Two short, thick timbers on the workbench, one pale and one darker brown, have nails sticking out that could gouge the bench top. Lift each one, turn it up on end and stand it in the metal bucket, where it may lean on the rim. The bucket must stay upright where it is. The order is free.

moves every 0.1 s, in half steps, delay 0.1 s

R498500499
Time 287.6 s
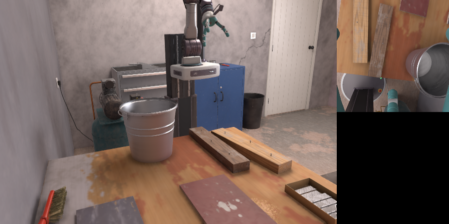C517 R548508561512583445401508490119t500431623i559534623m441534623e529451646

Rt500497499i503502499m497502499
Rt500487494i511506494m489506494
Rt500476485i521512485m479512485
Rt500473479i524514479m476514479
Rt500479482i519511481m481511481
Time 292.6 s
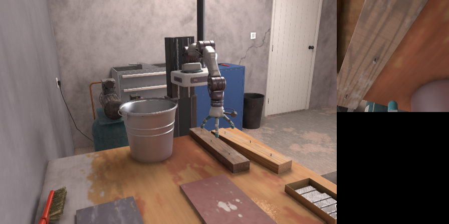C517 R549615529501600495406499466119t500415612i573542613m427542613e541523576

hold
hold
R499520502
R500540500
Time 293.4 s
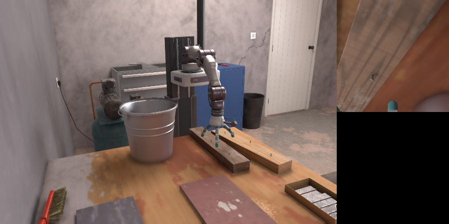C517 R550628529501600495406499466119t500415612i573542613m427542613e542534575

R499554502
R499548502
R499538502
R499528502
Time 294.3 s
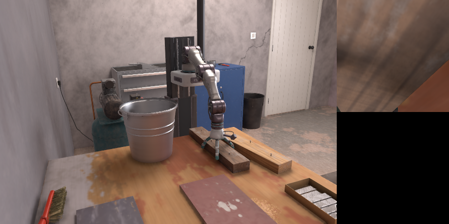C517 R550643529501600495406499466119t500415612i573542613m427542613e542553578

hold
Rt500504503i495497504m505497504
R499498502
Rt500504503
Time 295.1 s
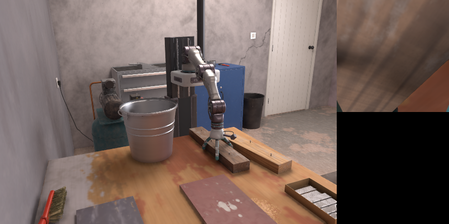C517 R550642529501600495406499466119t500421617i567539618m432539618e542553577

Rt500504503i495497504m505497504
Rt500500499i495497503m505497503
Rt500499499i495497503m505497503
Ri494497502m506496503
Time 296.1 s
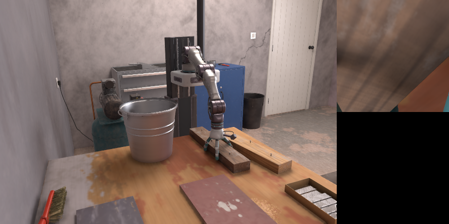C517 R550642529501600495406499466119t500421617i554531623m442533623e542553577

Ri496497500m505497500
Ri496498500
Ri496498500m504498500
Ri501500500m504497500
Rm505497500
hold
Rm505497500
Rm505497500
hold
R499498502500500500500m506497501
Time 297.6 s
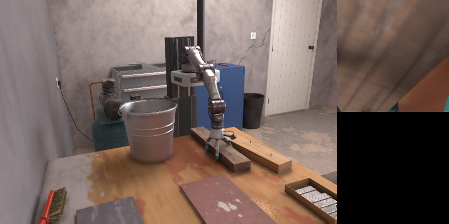C517 R550642529501600495406499466111t500422618i549529623m455526623e542552577

R497502500t500539507i463479494m540477490
Rt500538506
Ri470483494m534481490
Rm531482491
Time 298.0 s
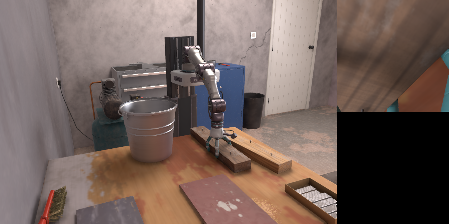C517 R550641529501600495406499466096t500426618i540523625m462522624e542552577

hold
R499502502i473484494m529482491
R499492502i474484494m529481491
R497476500i474484494m528481491
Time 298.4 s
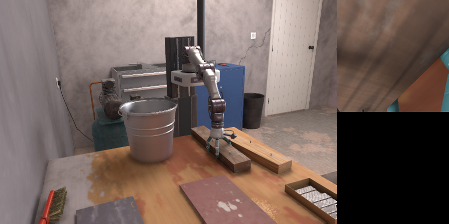C517 R550641529501600495406499466095t500426618i539523625m462522624e542552577

R497458500i475484494m527481491
R500440500i478485495m524482492
R503426500i481486495m521483492
R503414500498500499500i481486495m520483492
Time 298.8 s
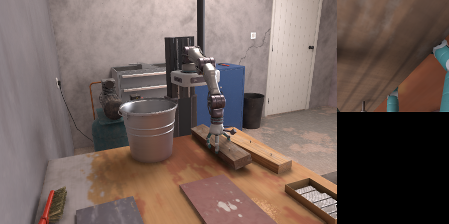C517 R550634528501600494406499466088t500425618i535520624m467519624e542542576

R503412500t500541508i476486493m525485490
R502420501
R500432500
R500450500503500500500
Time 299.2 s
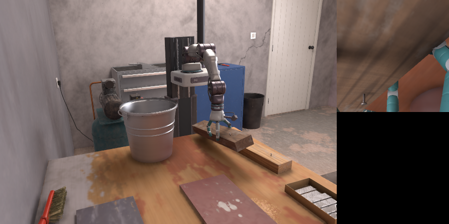C517 R550618528501600492406498465088t500424617i534520624m468519624e542525576

hold
hold
hold
hold
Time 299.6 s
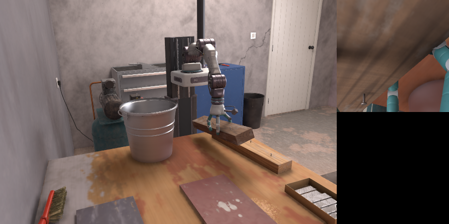C517 R550612528501600492406498465088t500424617i534519624m468519624e542521577

R485470503498504499500
R470444501493508499500
R459426502491510498500
R453418503488512498500
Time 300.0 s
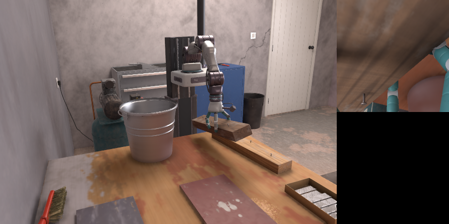C517 R547607527502599488405498468088t500424617i534519624m468518624e540515578

R448410503487514497500
R446404505486514498500
R446402505486514498500
R445402503486514498500
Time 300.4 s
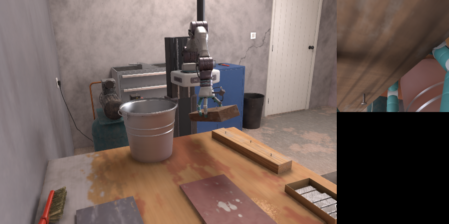C517 R536589527501597476403496478088t500424617i534519624m468518624e533497584

R444402505486516498500
R445404506486516498500
R445404506486514498500
R442404506486514501500
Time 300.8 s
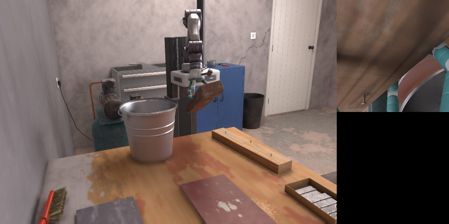C517 R524569528498593463401494489088t500424617i534519624m468518624e527483595

R442404506486514501500
R444404505484514500500
R444404505484516500500
R444404505484516500500
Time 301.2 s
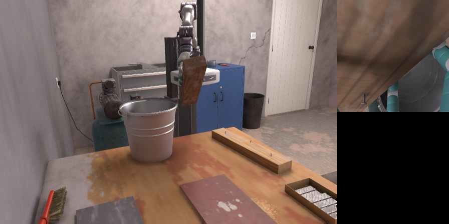C517 R512550529493587452400493501088t500424617i534519624m468518624e523474606

R444404505485514503500
R445406506485514503500
R444406505483514501500
R441408502482516503500
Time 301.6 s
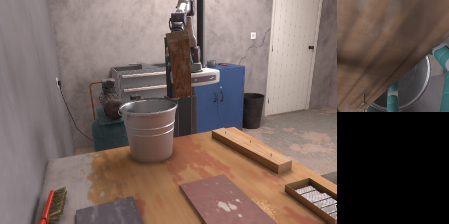C517 R500530529486580442401492513088t500424617i534519624m468519624e521469615

R433416499481516505500
R426428492478516505500
R419446487472518508500
R416470485471518510500
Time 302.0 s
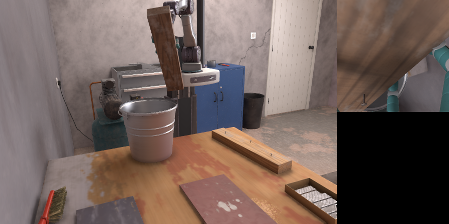C517 R485512528475570433404491526088t500424617i534519624m468519624e518467619

R423496485470516511500
R431520489468514513500
R440542494468512513500
R447562498468510513500
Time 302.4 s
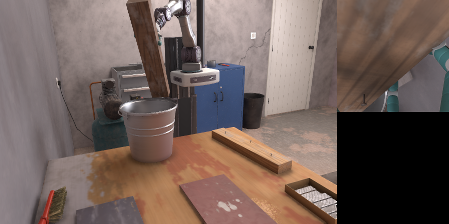C517 R467511524462550422408490539088t500424617i533519624m468519624e514469618

R457582498473508511500
R470598498478506508500
R486606498483504504500
R496606499489502504500
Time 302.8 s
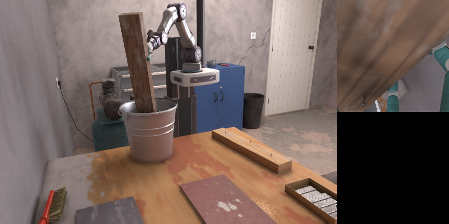C517 R457527523452530417412491547088t500424617i533519624m468519624e507476609

R500604497493500502500
R504600495496500499500
R504592495
R502582494498500499500
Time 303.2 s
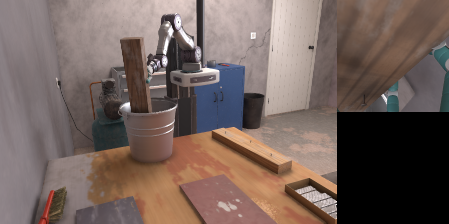C517 R456550521451523416413492548088t500424617i533519624m468518624e499490597

R502570494
R504560493
R504548495501498498500
R505538497
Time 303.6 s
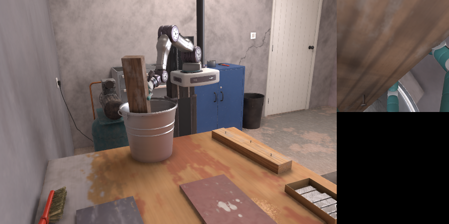C517 R455567519452523415413492548088t500424617i533519624m468518624e496504590

R504528498
R501520496
R500508497
hold
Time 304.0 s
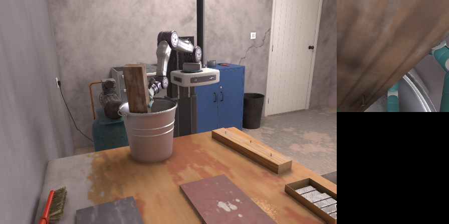C517 R456574518452523415412492547088t500424617i533519624m468518624e495510587

hold
R501498498
hold
hold
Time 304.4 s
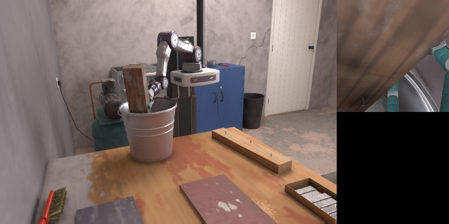C517 R456575518452524415412492547088t500424617i533519624m468518624e495510587

hold
hold
hold
hold
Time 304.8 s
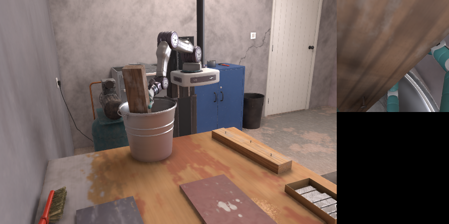C517 R456575518452524415412492547087t500424617i533519624m468518624e495510587

hold
hold
hold
hold
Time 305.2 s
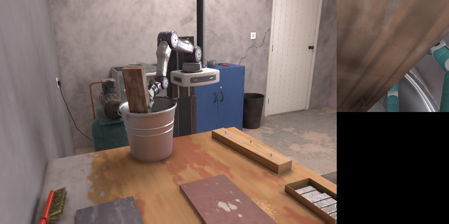C517 R456575518452524415412492547087t500424617i533519624m468518624e495510587

hold
R498500499t500537509i479488495m523487492
Rt500523508i495497501m507496500
R500500497t500506504i523514498m477514499
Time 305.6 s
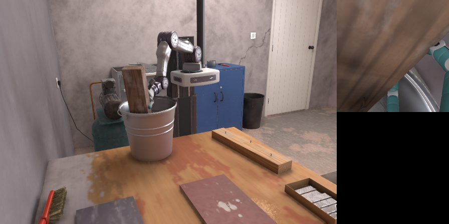C517 R456575518452524415412492547087t500423617i533519624m468518623e495510587

R503500497t500493497i539523489m460523490
R504502495t500491495i540523484m458524485
R505502497t500489493i531518481m471517485
R505500497500498500500t500494495i519511484m489506493
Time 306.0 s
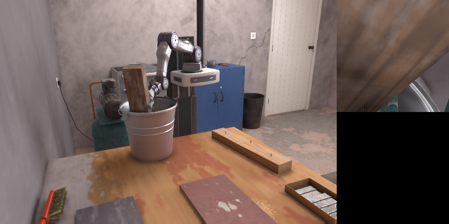C517 R456575518453523415412493547119t500418615i566538618m436537619e495511587

Rt500500499i509505491m499501498
Rt500501500i499499500m502499501
R503500503t500502501i497498502
Rt500501501i500500499m501499501
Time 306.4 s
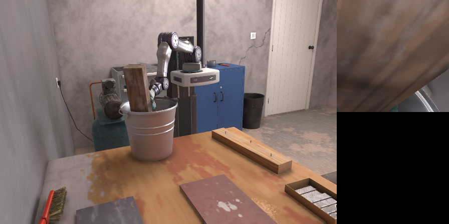C517 R457575517453523415412493546119t500414611i577545610m426543612e495511586

Rt500504503i497498503m505497504
Rt500506504i495497504m508495505
Rt500505503m506496504
R500500500
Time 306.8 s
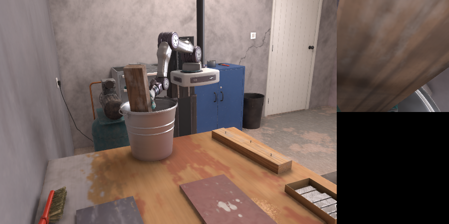C517 R457575517453523415412493546119t500417614i575543612m430541615e495511586

Ri498499501
Rt500500501i499500500m499501499
Rt500499500i501500500m498501499
R500500500i501501500
Ri501501500m498501499
R501496508503500500500m498501499
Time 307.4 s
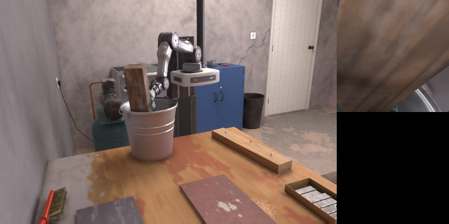C517 R457575517453524415412493546119t500418615i575543613m431540616e495511586

R504488524t500499500
R509478542505502497500t500497498i499500500m497502498
R512468557508504496500t500496497m496502497
R524460562514502493500
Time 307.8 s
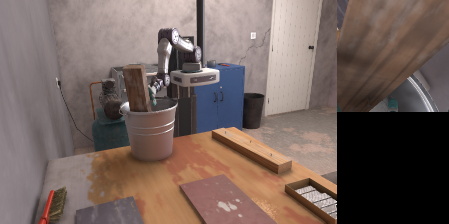C517 R459572523453527416412493547119t500416614i574543613m428541614e496506588

R545454559519498490500
R568452547523492488500
R587454526526486488500
R601458514527480486500
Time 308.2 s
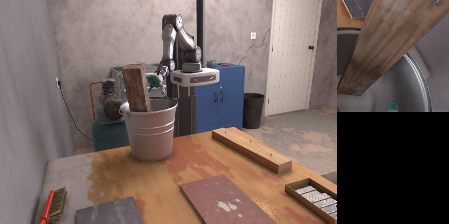C517 R470563535458542419410493543119t500414612i574543613m426543612e502489597

R604462509529478488500
R607470509527476489500
R609482508529476490500
R609496508529476490500
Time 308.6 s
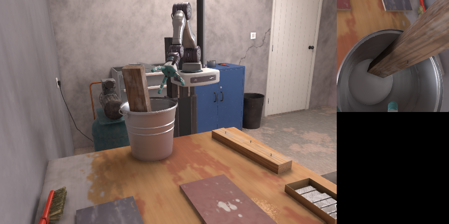C517 R492557538475561425404493527119t500414612i574543613m426543612e514475607

R609510508530474492500
R606526508529474493500
R604538506529474493500
R601552507529476496500
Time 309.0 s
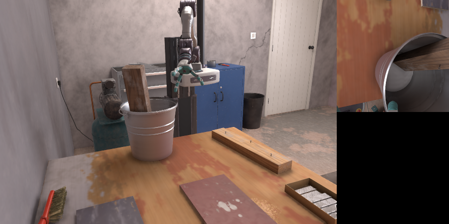C517 R514560540491577436400495508119t500414612i574543613m426543612e523471610

R598562504528476498500
R592568502527476499500
R587574502527478499500
R586576504526480501500
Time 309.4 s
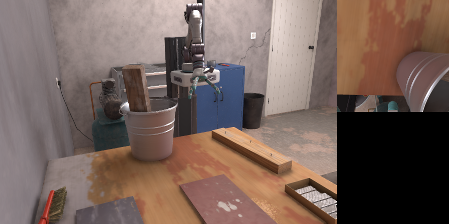C517 R534574541502588453401496489119t500414612i574543613m426543612e530477602

R583578504524480502500
R580578507524480502500
R579578509525480505500
R576578509522480505500
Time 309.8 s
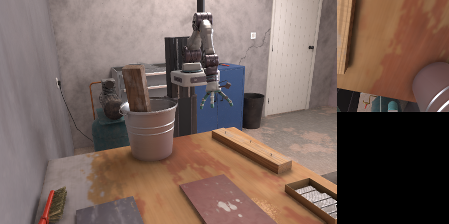C517 R551592542506596472403498474119t500414612i574543613m426543612e540489591

R575578510522482505500
R569576511520484507500
R561568512518484507500
R552560512515486504500
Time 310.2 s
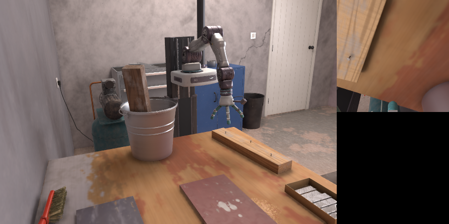C517 R566609543504599489408499461119t500414612i574543613m426543612e551506584

R545552512512490505500
R536542510510492503500
R528534508507492504500
R519522505506494502500
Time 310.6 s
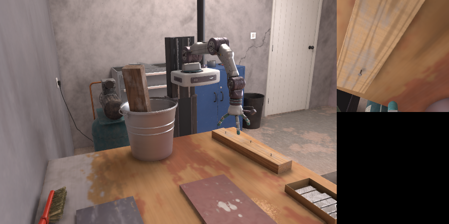C517 R576619546501600498411500454119t500414612i574543613m426543612e558520582

hold
R499500502
hold
hold
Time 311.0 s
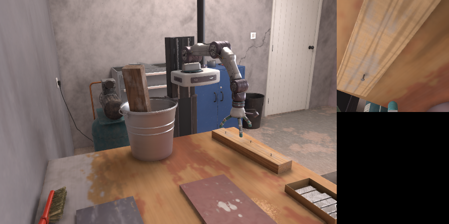C517 R577622546500600500412500452119t500414612i574543613m426543612e560524582

hold
hold
R496498499
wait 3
R497520503
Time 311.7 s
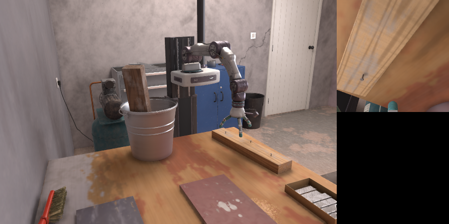C517 R577621546500600500412500452119t500414612i574543613m426543612e560524582

R499542504
R499556504
R497560503
R497558503
